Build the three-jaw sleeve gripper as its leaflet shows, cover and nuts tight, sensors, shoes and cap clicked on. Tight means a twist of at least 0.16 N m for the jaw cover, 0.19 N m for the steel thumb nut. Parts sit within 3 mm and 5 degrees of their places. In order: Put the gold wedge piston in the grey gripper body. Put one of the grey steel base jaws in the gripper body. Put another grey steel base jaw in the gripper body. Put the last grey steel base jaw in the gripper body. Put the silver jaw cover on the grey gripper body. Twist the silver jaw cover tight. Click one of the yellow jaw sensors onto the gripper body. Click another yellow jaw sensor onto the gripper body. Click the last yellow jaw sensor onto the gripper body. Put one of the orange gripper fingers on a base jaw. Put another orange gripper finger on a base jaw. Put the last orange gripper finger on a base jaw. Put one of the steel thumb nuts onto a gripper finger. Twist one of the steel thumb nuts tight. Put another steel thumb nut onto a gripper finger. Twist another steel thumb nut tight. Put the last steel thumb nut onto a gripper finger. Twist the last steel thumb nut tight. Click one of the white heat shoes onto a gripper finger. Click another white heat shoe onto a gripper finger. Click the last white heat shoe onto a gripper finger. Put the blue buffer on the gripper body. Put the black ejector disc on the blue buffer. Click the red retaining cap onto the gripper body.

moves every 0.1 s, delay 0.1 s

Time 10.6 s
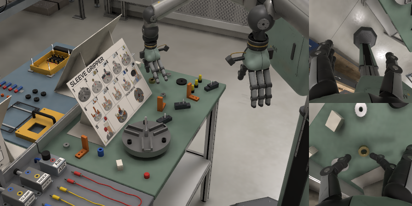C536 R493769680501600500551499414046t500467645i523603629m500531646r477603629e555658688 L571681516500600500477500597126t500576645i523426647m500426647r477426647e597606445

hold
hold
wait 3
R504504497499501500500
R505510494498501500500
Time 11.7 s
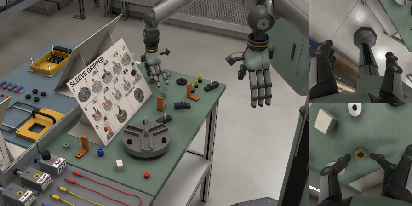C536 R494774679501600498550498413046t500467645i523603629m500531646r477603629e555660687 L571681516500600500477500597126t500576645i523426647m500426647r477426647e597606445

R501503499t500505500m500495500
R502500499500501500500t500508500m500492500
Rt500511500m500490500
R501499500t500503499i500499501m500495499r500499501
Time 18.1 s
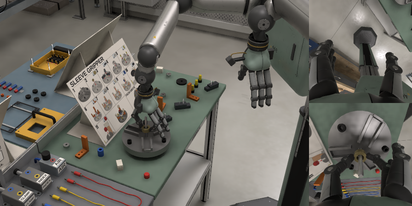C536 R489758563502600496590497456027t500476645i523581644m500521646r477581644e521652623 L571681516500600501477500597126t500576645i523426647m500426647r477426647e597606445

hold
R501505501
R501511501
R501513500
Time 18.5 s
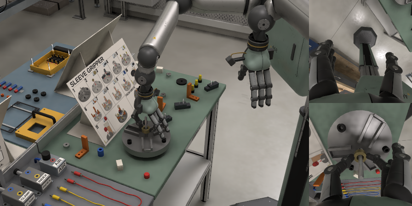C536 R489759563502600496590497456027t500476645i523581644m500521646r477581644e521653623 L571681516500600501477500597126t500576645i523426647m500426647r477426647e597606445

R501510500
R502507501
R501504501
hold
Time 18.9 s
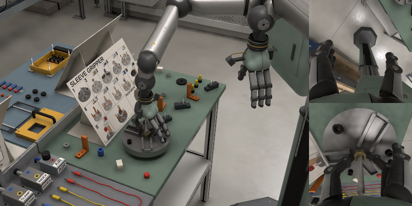C536 R490764563502600496590496456027t500476645i523581644m500521646r477581644e521656622 L571681516500600501477500597126t500576645i523426647m500426647r477426647e597606445

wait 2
Rt500510497m500486495
Rt500503499m500495499
Rt500499500m500501500
R501498501
Rt500499500
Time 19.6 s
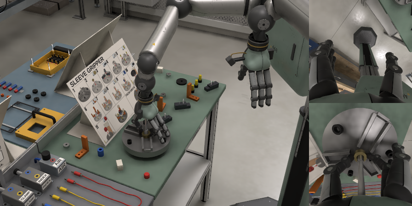C536 R489764563502600496590497456030t500475645i523581644m500522646r477581644e521656622 L571681516500600501477500597126t500576645i523426647m500426647r477426647e597606445

R501498500t500499500m500500499
Rt500497500m500502500
Rt500493500i500507496m500507500r500507496
Ri500512493r500512493
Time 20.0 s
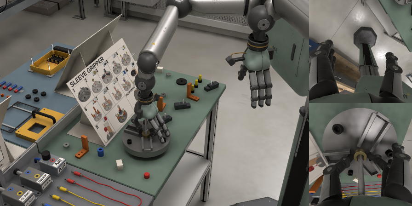C536 R489764563502600496590496456032t500474645i523581644m500523646r477581644e521656622 L571681516500600501477500597126t500576645i523426647m500426647r477426647e597606445

Rt500496500i500515490r500515490
R501497501t500502500i500516488m500499500r500516488
R501486501t500505499i500510492m500494499r500510492e500490500
R503475503t500501500i500507494m500499500r500507494e501482504
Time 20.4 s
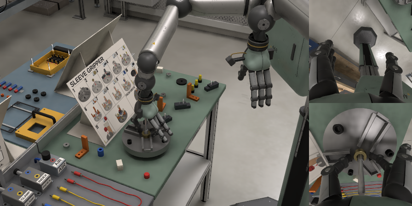C536 R489763563502600496590496456041t500469645i523597634m500528646r477597634e521656622 L571681516500600501477500597126t500576645i523426647m500426647r477426647e597606445

R511473518501505500500t500501500m500499500
R519478536501511500500t500506499i500499500m500492499r500499500
R525489549501516500500t500501500i500501499m500500501r500501499
R528500555502518499500
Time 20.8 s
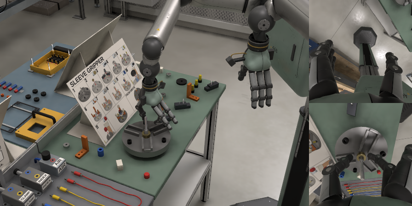C536 R495753573501600497584498446032t500473644i523601631m500523646r477601631e523648632 L571681515500600501477499597126t500576645i523426647m500426647r477426647e597606445

R527510554502517499500m500504501
R525516549502515499500
R519521535501511499500e510508525
R511522520501507499500e504509510
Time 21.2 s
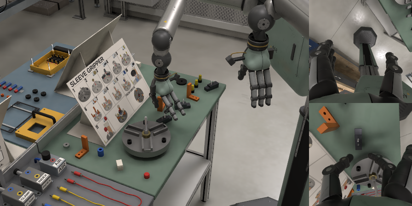C536 R506758596501600499568498427036t500473645i523603629m500526647r477603629e529651654 L571681516500600500477500597126t500576645i523426647m500426647r477426647e597606445

R505516509
R502510503
R501503500
R502501499
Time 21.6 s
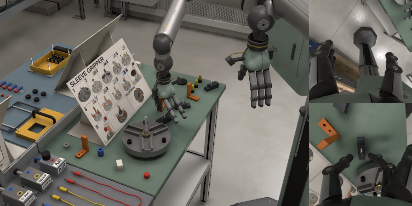C536 R507765599502600500565498424036t500472645i523603629m500526647r477603629e530654657 L571681516500600501476500597126t500576645i523426647m500426647r477426647e597606445

hold
hold
hold
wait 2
R501506499499500500500
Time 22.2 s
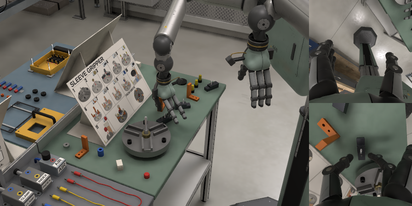C536 R507765599502600500566498425036t500472645i523603629m500526647r477603629e530654657 L571681516500600500477500597126t500576645i523426647m500426647r477426647e597606445

R501513499497501500500
R501516500
R501515500499500500500
R501511499
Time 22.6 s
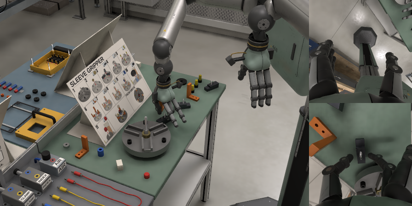C536 R507770598502600497565496424036t500472645i523603629m500526647r477603629e530657657 L571681516500600500477500597126t500576645i523426647m500426647r477426647e597606445

R501507500t500501501m500498500
R501503500t500504501m500494500
R502501500500501500500t500508500m500491500
Rt500506500m500494500
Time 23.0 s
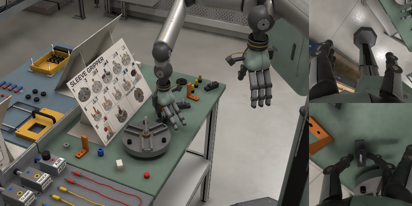C536 R507773598503600497565496424034t500473645i523603629m500525647r477603629e530660656 L571681516500600500477500597126t500576645i523426647m500426647r477426647e597606445

R501500500500499500500t500506500m500494500
Rt500505500m500499500
Rt500506498i500498501m500490496r500498501
Rt500514494i500495504m500476489r500495504
Rt500522489i500494505m500465481r500494505
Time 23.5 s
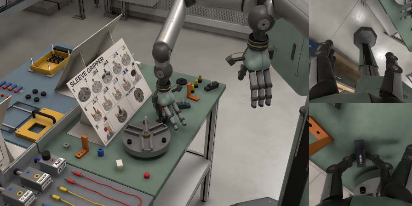C536 R507774598503600497565496424021t500480645i523603629m500519647r477603629e530660656 L571681516500600500477500597126t500576645i523426647m500426647r477426647e597606445

R501498500t500521490i500494505r500494505
R501494500t500522490i500494505m500465481r500494505
R501488499t500522489i500493505m500464480r500493505
R499473495500498500500i500493504r500493504
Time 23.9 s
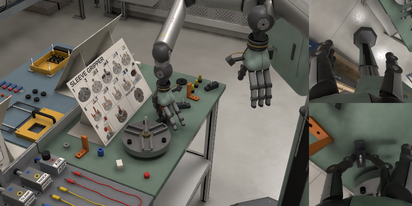C536 R507773598503600497565496424017t500482644i523595635m500517646r477595635e530660656 L571681516500600500477500597126t500576645i523426647m500426647r477426647e597606445

R497458489500495500500i500493504r500493504
R496452483500491500500i500493504r500493504e496472489
R495455479500489500500i500493504r500493504
R492458473500486500500i500493504r500493504
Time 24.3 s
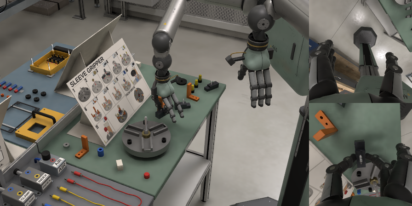C536 R506758594503600497571496430017t500482644i523587640m500517646r477587640e530651656 L571681516500600500477500597126t500576645i523426647m500426647r477426647e597605445

R490461469501484500500i500493503r500493503
R489461467501483500500
R489462465500482500500
R488467462500480500500
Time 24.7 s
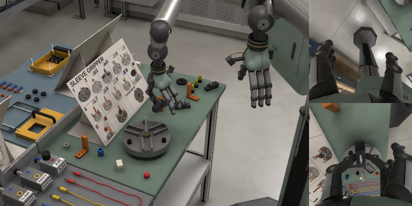C536 R501742582503600498585496448017t500482644i523579644m500517646r477579644e527642645 L571681516500600500477500597126t500576645i523426647m500426647r477426647e596605445

R487475459500478500500e495483454
R484487452500474500500e496488445
R483500450500473501500
R486514455500476501500
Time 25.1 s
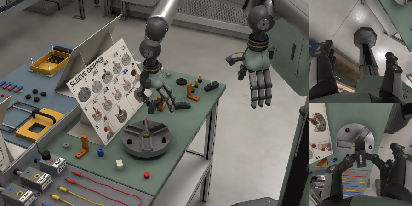C536 R495732564504600499598496479017t500482644i523578645m500517646r477578645e524635626 L571681516500600500477500597126t500576645i523426647m500426647r477426647e597606445

R490526467500482500500
R494537484500490500500
R499541498
R501536503
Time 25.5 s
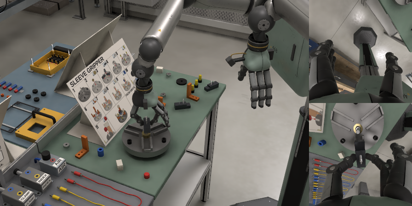C536 R490743548505600501600495507017t500482644i523578645m500517646r477578645e523641607 L571681515500600501477499597126t500576645i523426647m500426647r477426647e597606445

R501527503
R501516502
R501509501
R501503500
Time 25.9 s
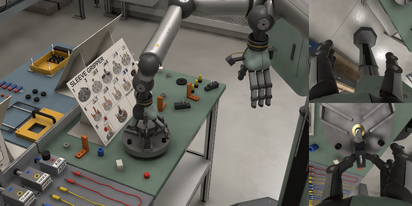C536 R490756549505600500600495507017t500482644i523578645m500517646r477578645e523649605 L571681516500600500477500597126t500576645i523426647m500426647r477426647e597606445

hold
hold
hold
hold
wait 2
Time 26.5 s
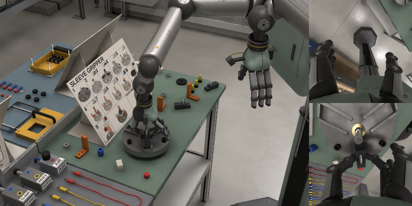C536 R490757549505600500600495507017t500482644i523578645m500517646r477578645e522650605 L571681516500600501477499597126t500576645i523426647m500426647r477426647e597606445

R501501502499500500500
R501503502499500499500
R501504502
R501503501
R502503500
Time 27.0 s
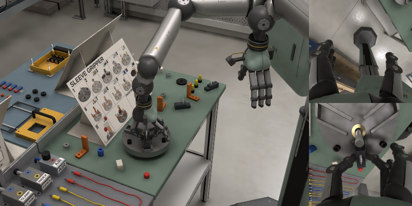C536 R490759549506600499600495507017t500482644i523578645m500517646r477578645e522651605 L571681516500600501477499597126t500576645i523426647m500426647r477426647e597606445

R502502500
R501501501
hold
hold
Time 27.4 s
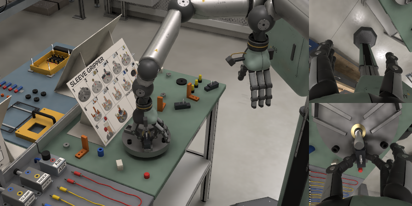C536 R490760549505600499600495507017t500482644i523578645m500517646r477578645e522653605 L571681516500600501477499597126t500576645i523426647m500426647r477426647e597606445

hold
R501501501
R501504501
hold
R502500501
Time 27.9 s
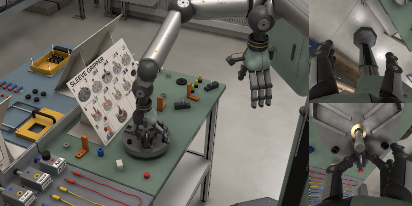C536 R490762549506600499600495507017t500482644i523578645m500517646r477578645e522653605 L571681516500600501477499597126t500576645i523426647m500426647r477426647e597606445

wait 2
R501501501t500512495m500480492
R501501501500501500500t500501500m500499500
R502500501500500500500t500499500m500501500
hold
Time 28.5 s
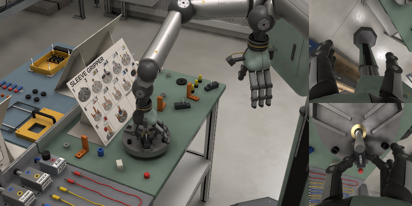C536 R490762549506600499600494506019t500481644i523578645m500517646r477578645e522654604 L571681516500600501477499597126t500576645i523426647m500426647r477426647e597606445

R501499501t500500499m500501500
Rt500500499i500502499m500502500r500502499
Rt500496500i500505498m500505500r500505498
Rt500493500i500514493m500508500r500514493
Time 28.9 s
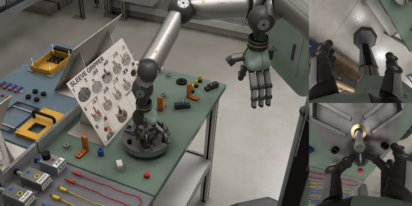C536 R490761549506600499600494507023t500479644i523578644m500520646r477578644e522654604 L571681516500600501476499597126t500576645i523426647m500426647r477426647e597606445

Ri500516491r500516491
Ri500513491m500503500r500513491
R501497501t500499500i500512491r500512491
R501486502
